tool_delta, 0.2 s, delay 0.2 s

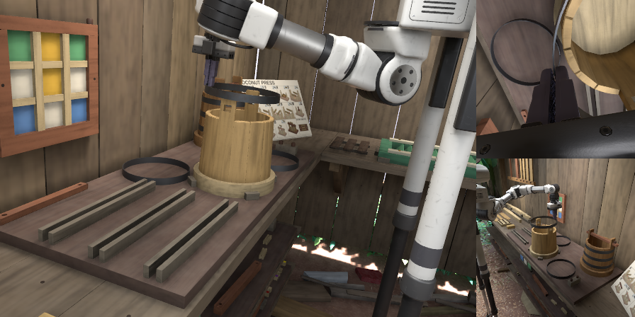R -72 119 1131, -7 100 1, 93 7 -36, 3. Base. Camera 430, 3 29 96, 100 -10 0

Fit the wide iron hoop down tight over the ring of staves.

R500503545500500500497 B500500500
